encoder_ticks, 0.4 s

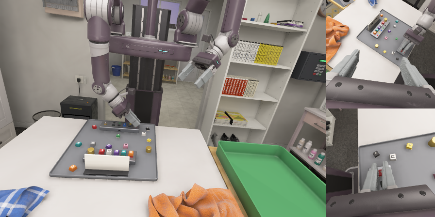R joints -2 59 61 72 105 46 -18, 293 -23 46, 1 69 -72, 100 0 1, 13. L joints 25 27 24 126 88 43 3, 365 168 287, 30 -61 -73, -90 -43 -1, 94. Torso joints 902. Base. Camera 1004 2 433, -91 11 -39, 7 99 13
2020,2716,2746,2868,3245,2568,1844,13,2337,2357,2324,3482,3049,2537,2081,94,902,0,0,2048

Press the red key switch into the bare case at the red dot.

2006,2696,2755,2881,3264,2553,1842,28,2338,2354,2322,3485,3046,2538,2083,94,901,0,0,2048
